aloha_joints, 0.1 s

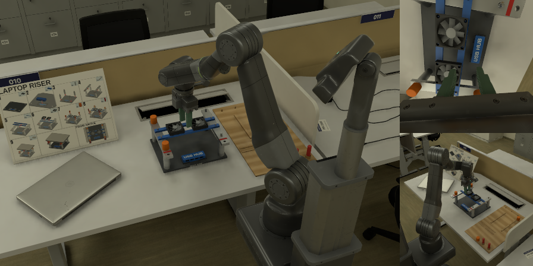R joints -28 36 82 0 62 -75, 535 181 174, -1 0 -100, -97 -23 0, 37. Torso joints 454. Base. Camera -843 581 1213, 75 -25 -61, -33 -94 -2
[-0.490, 0.623, 1.439, 0.007, 1.081, -1.315, 0.34, 0.454, 0.000, 0.000, 0.000]

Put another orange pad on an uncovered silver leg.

[-0.368, 0.642, 1.407, -0.003, 1.092, -1.551, 0.36, 0.454, 0.000, 0.000, 0.000]
